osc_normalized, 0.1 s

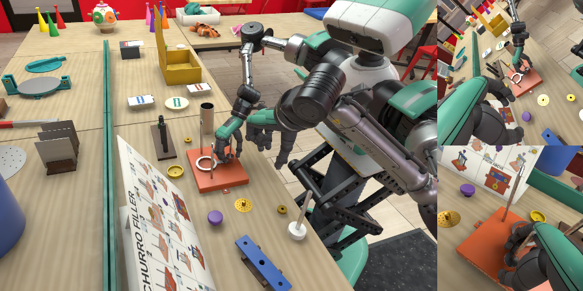R 443 -87 50, -8 31 -95, 98 18 -2, 34, tips 15 22 124, 23 72 125, 7 71 126, -10 40 62, -21 40 56. L 483 217 317, 0 0 -100, -3 100 0, 45, tips 15 -17 124, 23 -77 125, 6 -77 125, -10 -40 66, -21 -39 59. Base. Camera 736 607 690, -26 -74 -62, -95 30 4

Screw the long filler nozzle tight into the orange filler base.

[-0.002, -0.003, -0.004, -0.007, -0.004, 0.188, 0.39, 0.001, 0.022, 0.000, 0.000, 0.000, 0.000, -0.006, -0.024, -0.006, 0.000, 0.000, 0.016, -0.006, 0.001, 0.009, 0.000, 0.000, 0.000, 0.000, 0.000, 0.000, 0.06, 0.000, 0.000, 0.000, 0.000, 0.000, 0.000, 0.000, 0.000, 0.000, 0.000, 0.000, 0.000, 0.000, 0.000, 0.000, 0.000, 0.000, 0.000]
